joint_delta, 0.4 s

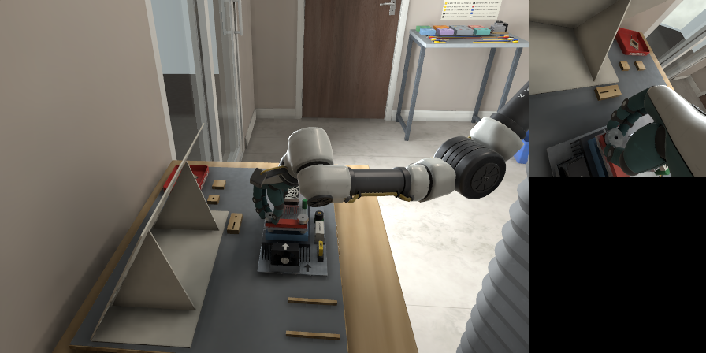R joints 36 -4 63 -37 -85 67, 584 -288 952, 0 1 -100, 40 -92 -1, 15, tips 14 31 124, 24 62 125, 6 62 124, -9 41 58, -21 40 53. Torso joints 453. Base. Camera 728 378 1466, -17 -84 -52, -98 21 -2

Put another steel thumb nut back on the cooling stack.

R593490329464409755485t503512496i499494498m500496498r499503498l500501498 B500500500
